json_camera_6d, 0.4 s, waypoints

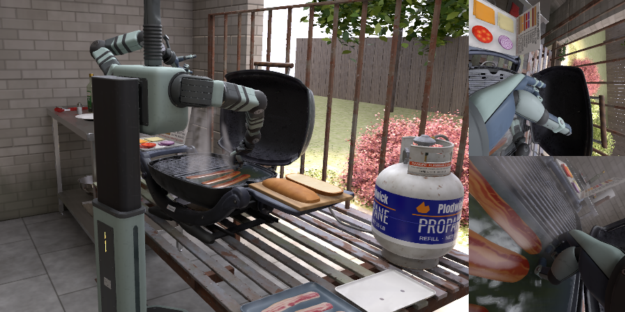R 6 65 2041, -2 97 23, -65 -19 74, 6, tips 15 26 90, 15 53 92, 5 37 62, -8 34 56. L -194 -423 2040, 93 -8 35, 24 -60 -77, 61, tips 13 10 103, 13 -89 104, 5 -36 62, -8 -34 55. Base. Camera 772, 2 -97 -24
{"right": {"position": [0.006, 0.065, 2.041], "rotation": [-0.761, 0.136, -0.634, -0.648, -0.189, 0.738], "gripper": 0.006, "thumb": [0.015, 0.026, 0.090], "index": [0.015, 0.053, 0.092], "middle": [0.005, 0.037, 0.062], "ring": [-0.008, 0.034, 0.056]}, "left": {"position": [-0.194, -0.423, 2.040], "rotation": [-0.270, -0.799, 0.537, 0.238, -0.596, -0.767], "gripper": 0.061, "thumb": [0.013, 0.010, 0.103], "index": [0.013, -0.089, 0.104], "middle": [0.005, -0.036, 0.062], "ring": [-0.008, -0.034, 0.055]}, "base": [0.000, 0.000, 0.000]}

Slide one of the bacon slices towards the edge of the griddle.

{"right": {"position": [0.006, 0.070, 2.042], "rotation": [-0.762, 0.135, -0.634, -0.648, -0.189, 0.738], "gripper": 0.006, "thumb": [0.015, 0.027, 0.090], "index": [0.015, 0.053, 0.092], "middle": [0.005, 0.037, 0.062], "ring": [-0.008, 0.034, 0.056]}, "left": {"position": [-0.194, -0.423, 2.040], "rotation": [-0.270, -0.800, 0.537, 0.238, -0.595, -0.767], "gripper": 0.061, "thumb": [0.013, 0.011, 0.104], "index": [0.013, -0.089, 0.103], "middle": [0.005, -0.036, 0.062], "ring": [-0.008, -0.034, 0.055]}, "base": [0.000, 0.000, 0.000]}
